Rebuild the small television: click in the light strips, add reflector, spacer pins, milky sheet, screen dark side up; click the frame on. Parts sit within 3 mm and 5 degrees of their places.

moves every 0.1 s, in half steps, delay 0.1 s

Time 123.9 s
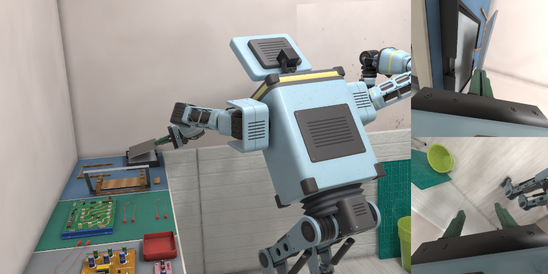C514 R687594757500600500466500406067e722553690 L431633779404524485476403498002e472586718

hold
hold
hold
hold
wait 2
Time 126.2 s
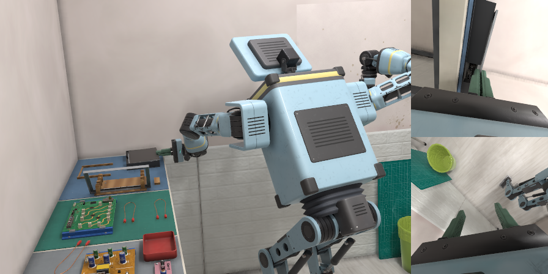C514 R687594757500600500466500406067e722553690 L432645779402504483496400500002e481600724

L502502501499500502500
L502504501498500504500
L500504500498500504500
L500504500498500504510
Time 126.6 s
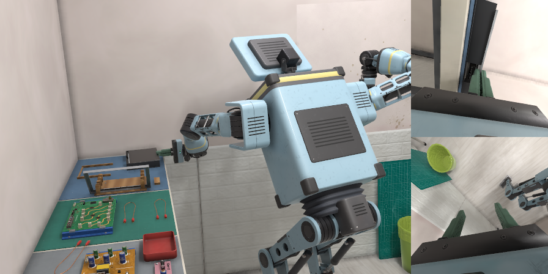C514 R687594757500600500466500406067e722553690 L432645779402502483498400500002e482600725

L500506500499500502507
hold
hold
L500500500
L504500500
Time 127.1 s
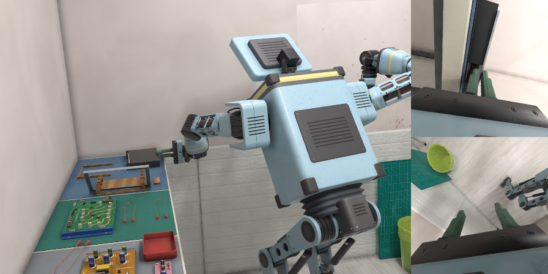C514 R687594757500600500466500406067e722553690 L432646779402501483499400500008e482601725

L506500501500500500492
hold
hold
hold
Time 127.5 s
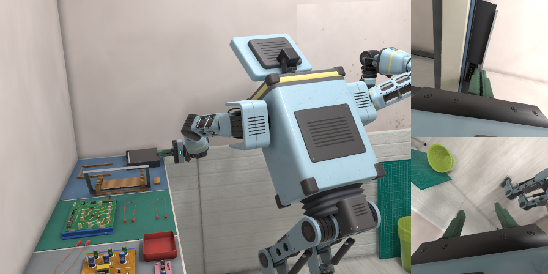C514 R687594756500600500466500406067e722553690 L432645779402501482499400500002e482601725

L502502501
L500500500500500500510
L500500500500500500507
hold
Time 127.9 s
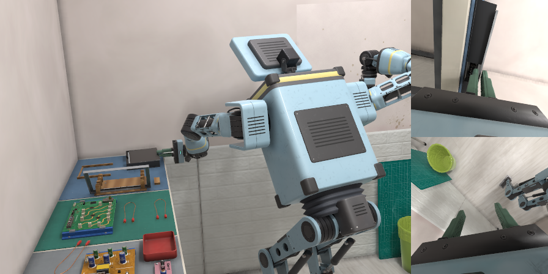C514 R687594757500600500466500406067e722553690 L433645779402501483499400500012e482601725

hold
hold
hold
hold
L504500502
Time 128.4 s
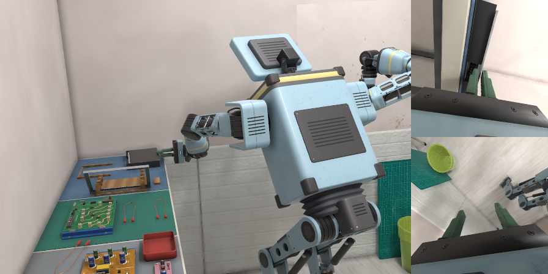C514 R687594757500600500466500406067e722553690 L433645779402501483499400500008e482601725

L506500501
hold
hold
L500500500500500500492
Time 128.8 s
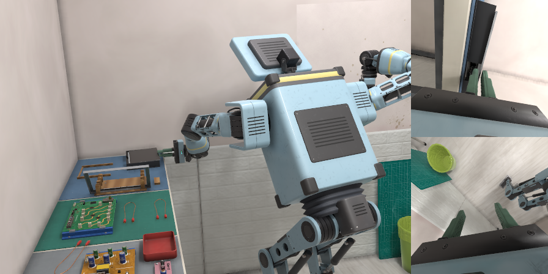C514 R687594757500600500466500406067e722553690 L433645779402501483499400500008e483601725

hold
hold
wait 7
L498498499
L496496500
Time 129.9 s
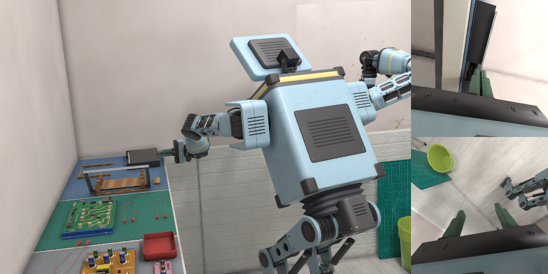C514 R687594757500600500466500406067e722553690 L433645779402501482499400500002e483601725

L494496499500502500500
L492498498
L490498497
L492500498
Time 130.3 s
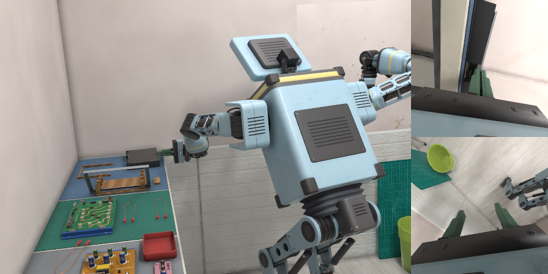C514 R687594757500600500466500406067e722553690 L432645779401502483498400500002e481600725

L494502499499500502500
L498504499498500504500
L500504500498500504500
L502504501500500504500
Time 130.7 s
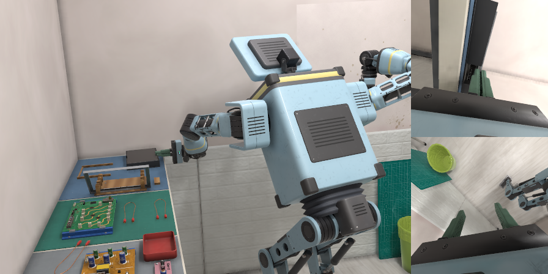C514 R687594757500600500466500406067e722553690 L431645779401501483499400501002e482601724

hold
hold
hold
hold
hold
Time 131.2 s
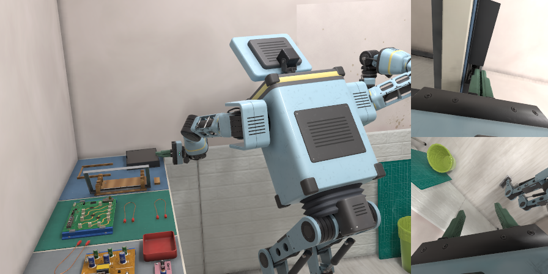C514 R687594757500600500466500406067e722553690 L431646779401499483501400500002e482602725

L500500500500500500510
L500500500500500500508
hold
hold
L508500502
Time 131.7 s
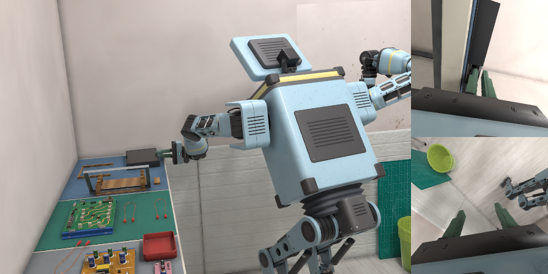C514 R687594757500600500466500406067e722553690 L431646779401499483501400500010e482602725

L522500504
L531496508497502496500
L532492511495504491500
L524488514491508482500
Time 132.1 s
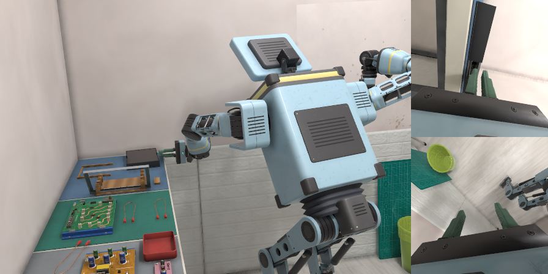C514 R687594757500600500466500406067e722553690 L436645780401501485499400502010e483601726

L510488516484514473500
L499486511481518465500
L497484501483518461500
L496482489485520462504
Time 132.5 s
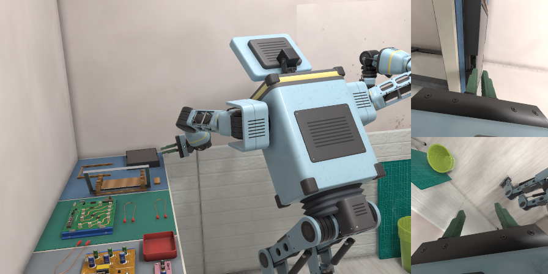C514 R687594757500600500466500406067e722553690 L438642783402521494478404515010e478592723

L495480478486520460500
L493478463486520460500
L491478454489520464500
L490476442490520464500
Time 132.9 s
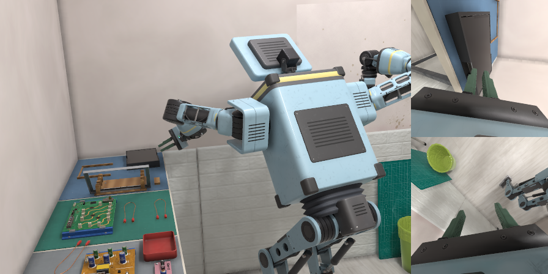C514 R687594757500600500466500406067e722553690 L437638777413549505455416530014e465580709

L488474428493522463500
L487472416495522464503
L486472409496522467500
L487472407499522471500
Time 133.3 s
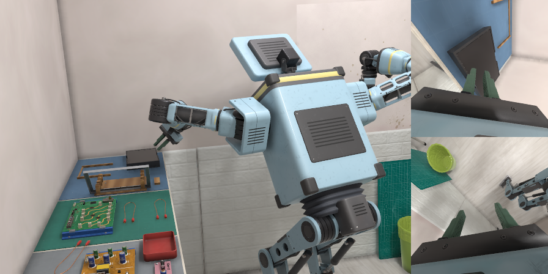C514 R687594757500600500466500406067e722553690 L435631760431570516441432543017e453574684

L487474407500520473500
L484476404500520478500
L484476404502520481500
L484476404503520484504
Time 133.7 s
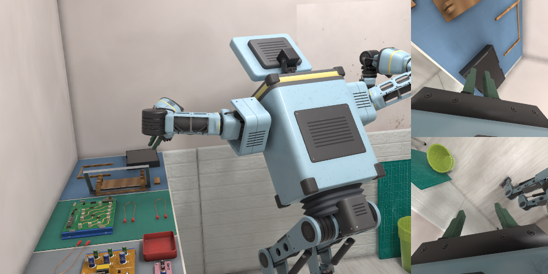C514 R687594757500600500466500406067e722553690 L431625740448581526437443553017e448578653

L482476403504520487500
L481478405505520489504
L481480405505520489500e545546402
L482480403506522492500e551534407
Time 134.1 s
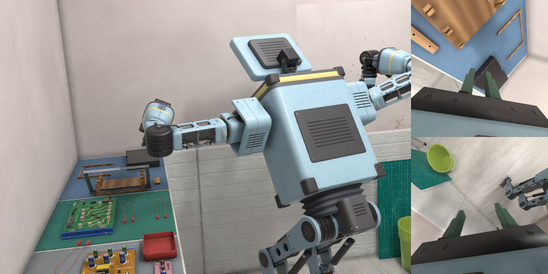C514 R687594757500600500466500406067e722553690 L428620719461585537441447560022e455589626

L480480402507524495500e556532416
L480480402506524496503e555540431
L481480405508524497500
L480486402507526499500
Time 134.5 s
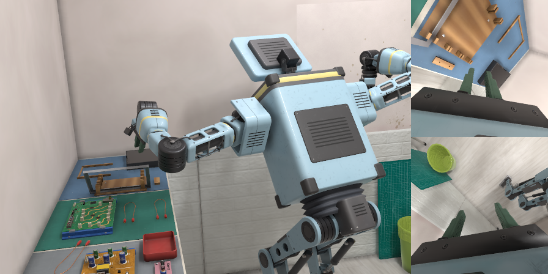C514 R687594756500600500466500406067e722553690 L423615697472584547450445567025e466598608

L480486402508528502500
L479488404507530503504e545514462
L478490403507532508500e541504466
L478492403506532510500e531508477
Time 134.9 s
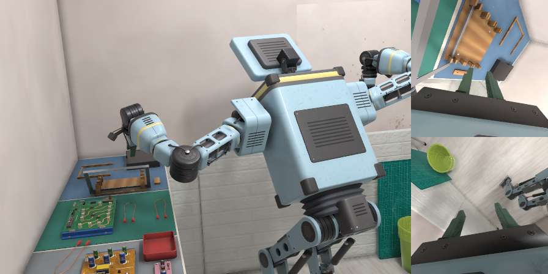C514 R687594757500600500466500406067e722553690 L419612675482580558466440572029e477603597

L478496403506532510500e519512489
L476506407505528509500e512512494
L472516411504520506500e506504496
L475524428500512504500e504500497
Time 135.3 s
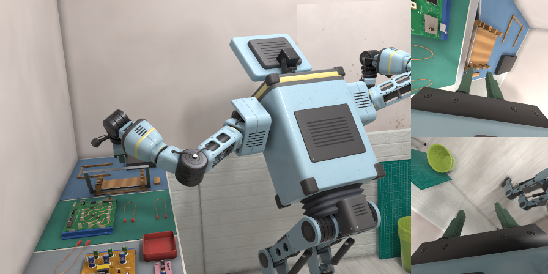C514 R687594757500600500466500406067e722553690 L413612654490576565486435574029e483605594

L479526455e503502499
L488522479e499506502
L495510493500500500500e499504502
hold
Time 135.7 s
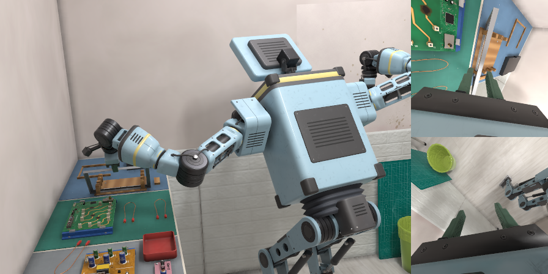C514 R687594757500600500466500406067e722553690 L409616646491575565490434575029e483606594

L500500500
hold
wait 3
L499504506498500499494
L499510515497500501493
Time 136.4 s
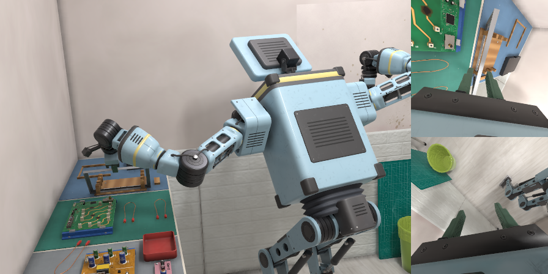C514 R687594757500600500466500406067e722553690 L409617645491575565490434575029e483606594

L499514517
L498516514
L498516513
L498512513
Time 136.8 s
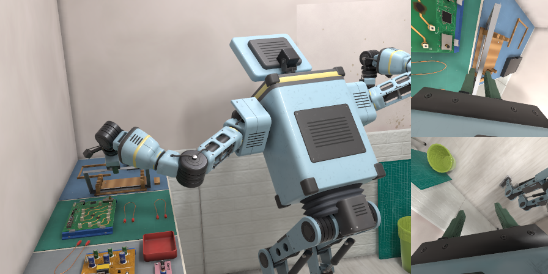C514 R687594757500600500466500406067e722553690 L409620649491576564490435575022e483607594

L498508508
hold
hold
L500500500500500500478
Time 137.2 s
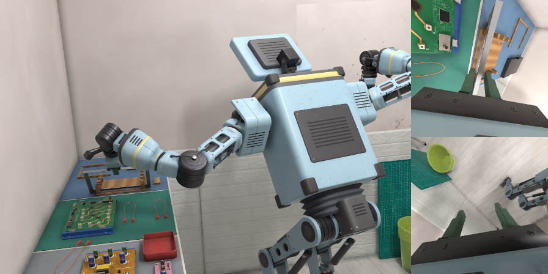C514 R687594757500600500466500406067e722553690 L409621650491576564490435575022e483607594

hold
hold
hold
hold
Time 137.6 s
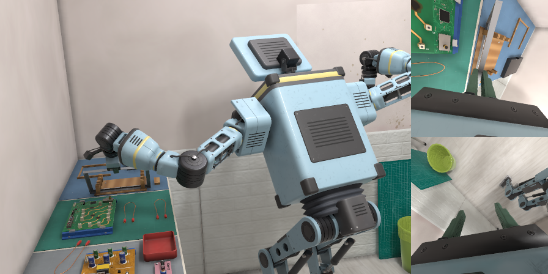C514 R687594757500600500466500406067e722553690 L409621650491576564490435575008e483607594

hold
L498490508490500497500
L497478521479500497500
L496470531471500495500
L495466533469500496500e455458529
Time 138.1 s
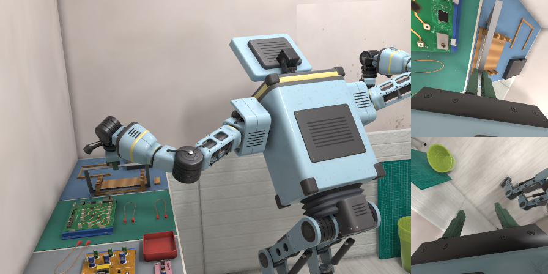C514 R687594757500600500466500406067e722553690 L408618653492582556489443582008e480603595

L496462531470500497500
L496458527477500498500
L499450521487498498500
L500448522497494501500e482472514
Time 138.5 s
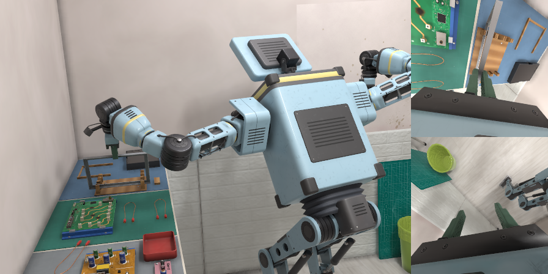C514 R687594757500600500466500406067e722553690 L407609660494592539488461591008e471594602

L503462550505484504500
L504480580511476510500
L506490598514470513500
L506492603514466513500
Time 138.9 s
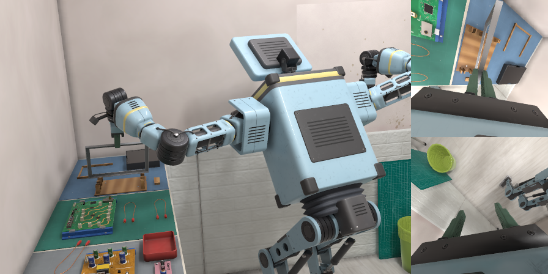C514 R687594757500600500466500406067e722553690 L408603673484590541477456587008e468590605

L508494604514466513500e481496522
L508496604513466515500e478494527
L509498602513464515500e472492535
L510502600512464517500e467490546
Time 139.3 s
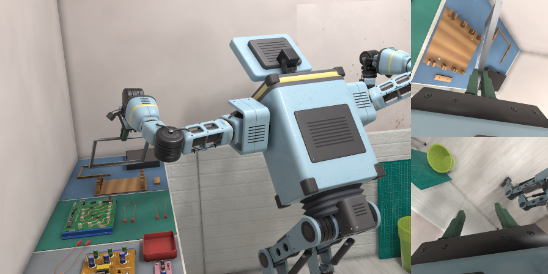C514 R687594757500600500466500406067e722553690 L410602696464583542461445574008e464589609

L511504598513464519500
L512508596513464519500
L512510595511466519500
L513512593511466519500
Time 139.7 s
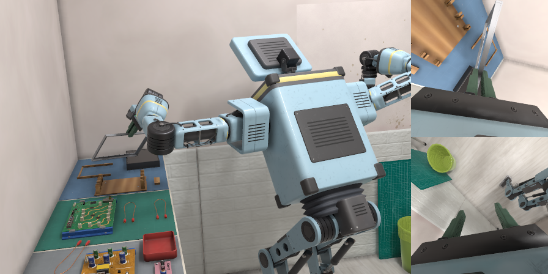C514 R687594757500600500466500406067e722553690 L413603717442573536452433557008e456586622

L514516591512466521500
L515518589511466523500
L517522590511466523500e477496622
L518526588511468523500
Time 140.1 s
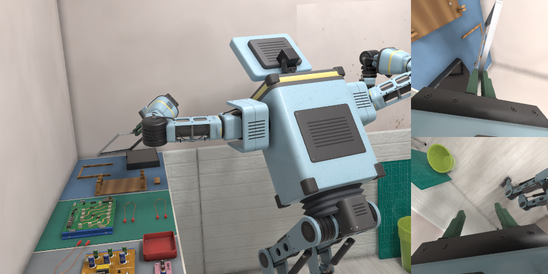C514 R687594757500600500466500406067e722553690 L416607737424560524451422538008e449585644

L520526587513470524500
L524534585513470524500
L527540582510470525500e524508636
L528544580510472525500e537494635
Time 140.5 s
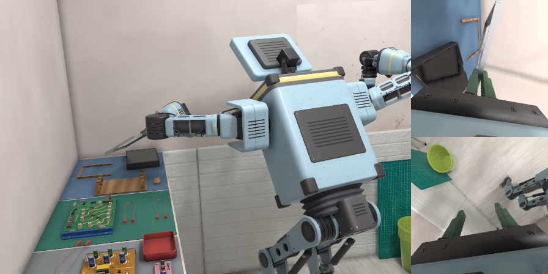C514 R687594757500600500466500406067e722553690 L421615756410543509459411519008e449586673

L529544578511474523500e551488631
L534550574512476521500e563498628
L536556564510478520500e572512619
L537556553510480520500e578518606
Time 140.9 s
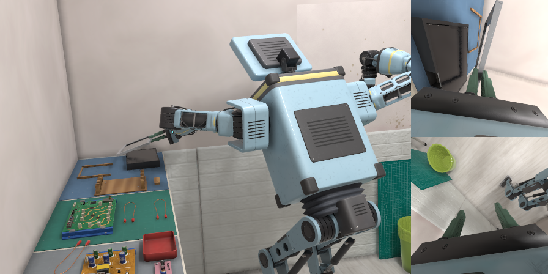C514 R687594757500600500466500406067e722553690 L428626773404527493473404505008e460585703

L530540534508484515500e566512576
L522526519506490510500e545514546
L510514507e521508521
L504506502499498502500
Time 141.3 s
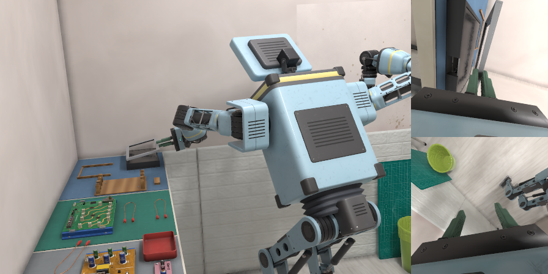C514 R687594757500600500466500406067e722553690 L434634779403518484483402497008e474589720

hold
L500500500500500500500
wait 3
L498500499
L496504500499500502500
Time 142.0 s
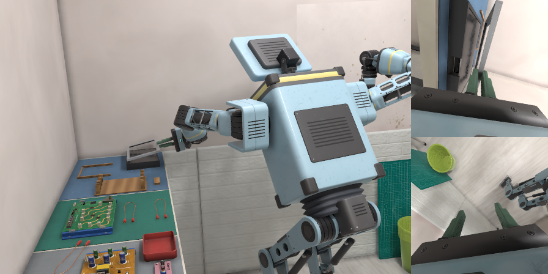C514 R687594757500600500466500406067e722553690 L434634779403517483483401497008e475589721

L494508499498500504500
L493508501496500503500
L495508502496500503500
L495508502498500504500
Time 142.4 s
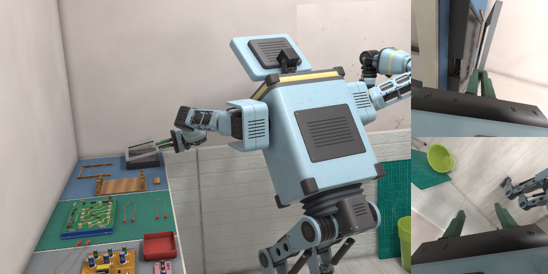C514 R687594757500600500466500406067e722553690 L433635779403515483485401499008e476591721

L494510499498500504500
L494508499
L497508501499500502500
L500510500498500504500
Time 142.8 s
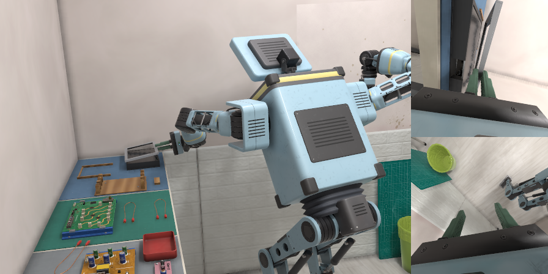C514 R687594757500600500466500406067e722553690 L431637779402513482487401500008e477593722

L502512501
L503510499500500504500
L504508497
L504508497502500505500
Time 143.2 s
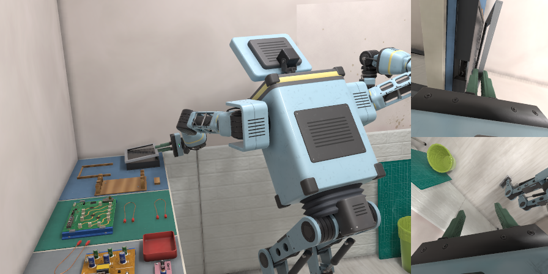C514 R687594757500600500466500406067e722553690 L431640779402511482489401500008e478595723

L503508499
L504510500500500504500
L504510500502500505500
L503510499500500504500
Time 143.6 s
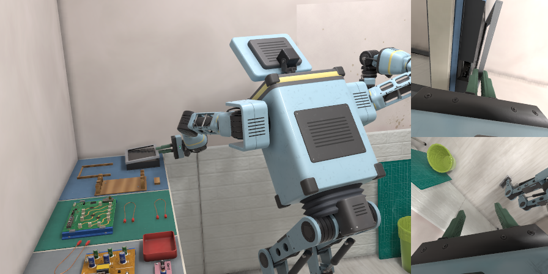C514 R687594757500600500466500406067e722553690 L432641779402508482492400500008e479597723

L504510502498500504500
L504510502497500505500
L504510502499500506500
L502508501499500506500
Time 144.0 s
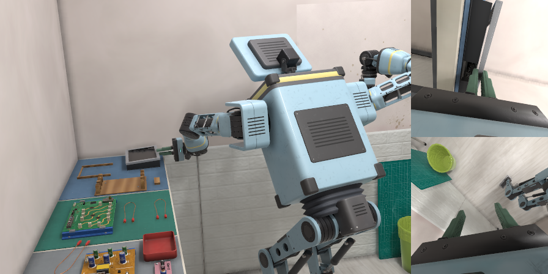C514 R687594757500600500466500406067e722553690 L433644779402503482497400500008e481600724

L502508501499500506500
L502506501
hold
hold
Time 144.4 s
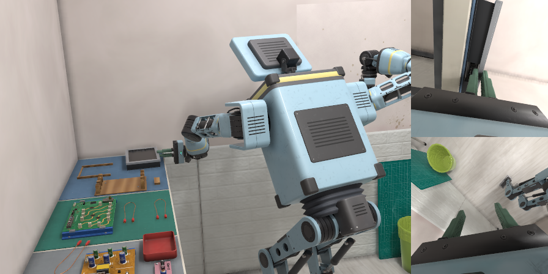C514 R687594757500600500466500406067e722553690 L433645779402499482501400500008e483603725

L500500500500500500510
L500500500500500500508
hold
hold
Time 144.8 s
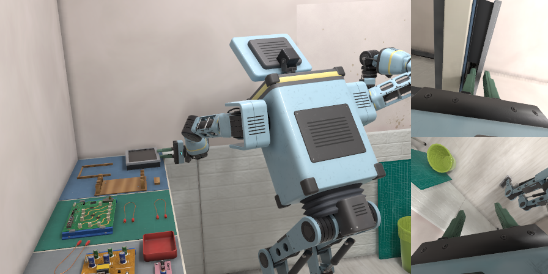C514 R687594757500600500466500406067e722553690 L433646779402499482501400500016e483603725

L500500500
L513500502
L527498504
L532480507
L527458504
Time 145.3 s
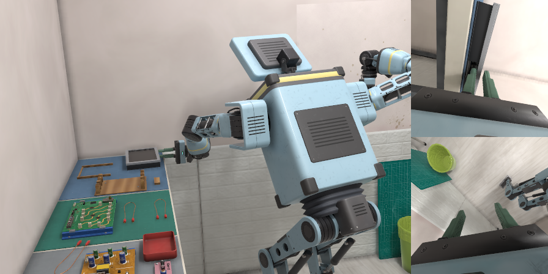C514 R687594757500600500466500406067e722553690 L436645780402499482501400500016e484602726

L512432499e487436500
L495410496
L487396494
L484398492
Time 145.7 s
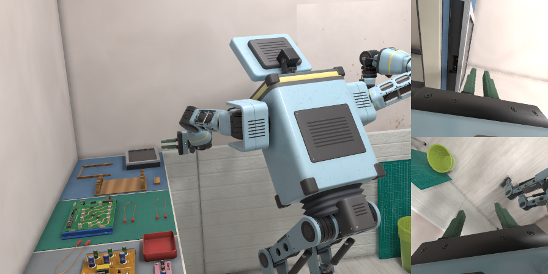C514 R687594757500600500466500406067e722553690 L439631780402499483501400500016e481590725

L471410486
L457430479
L452460479
L458486482
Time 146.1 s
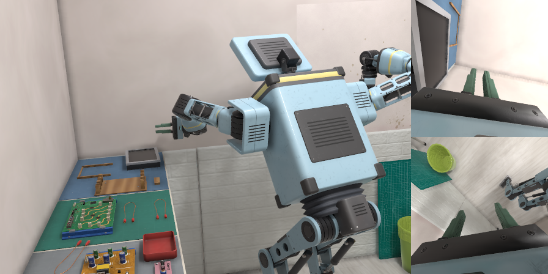C514 R687594757500600500466500406067e722553690 L432612777402499483501400500016e474576719

L474498490
hold
hold
hold
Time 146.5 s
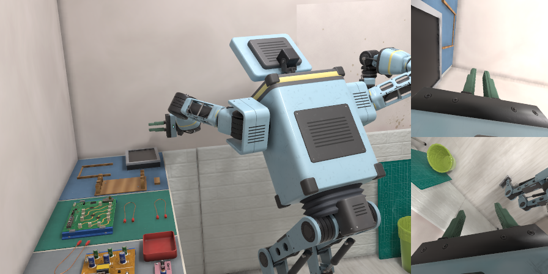C514 R687594757500600500466500406067e722553690 L426610775402499483501400500016e471575716

hold
B501501502
B503504511
B507510525
B510516540
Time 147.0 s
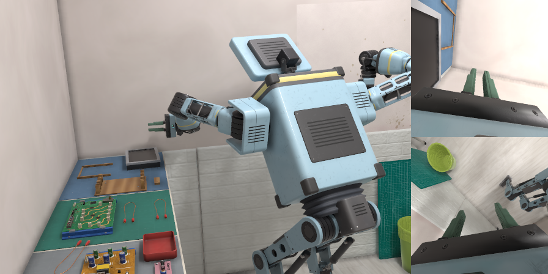C514 R685594758500600500467500406067e721553692 L425609773402499481501400500016e470575715

B513521552
B516525562
B518528568
B518529571
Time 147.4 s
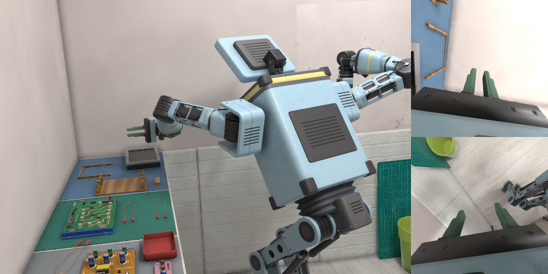C514 R660594771500600500482500402067e705553711 L400610747406499467501400500016e454575696

B518529571
B517527568
B515525562
B513521553
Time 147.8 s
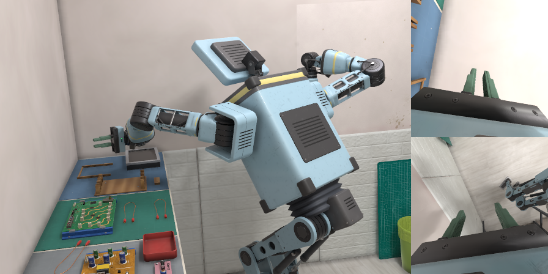C514 R620594784500600500503500400067e678553735 L372610704415499447500400500016e435575666

B510516541
B507510527
B503505512
hold
